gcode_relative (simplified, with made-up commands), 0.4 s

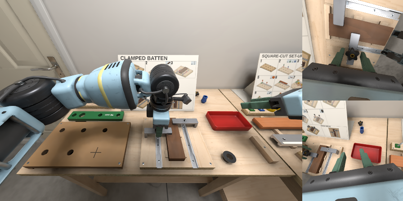R 470 -339 193, 66 27 -70, 38 -93 0, 42. L 451 -30 82, 1 1 -100, -100 4 -1, 49. Base. Head 0 40. Camera 215 0 421, 77 0 -64, 0 -100 0

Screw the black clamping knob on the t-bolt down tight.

T2 G91 G1 X0.0 Y0.0 Z0.0 A-0.4 B-0.2 C46.1 S48.8
